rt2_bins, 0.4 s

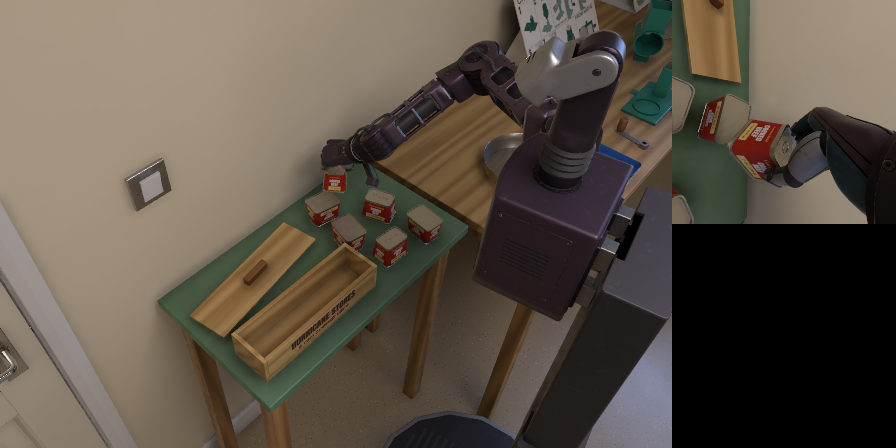R 571 -230 1024, 26 -47 -84, 88 48 0, 29, tips 14 12 105, 13 71 108, 5 37 53, -9 36 47, -18 36 43. Base. Camera -37 709 2039, 37 -57 -74, -84 -55 0

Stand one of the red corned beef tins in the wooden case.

0 107 203 129 125 127 175 210 128 128 128 128 128 128 128 128 128 128 128 128 128 128 128 128 128 128
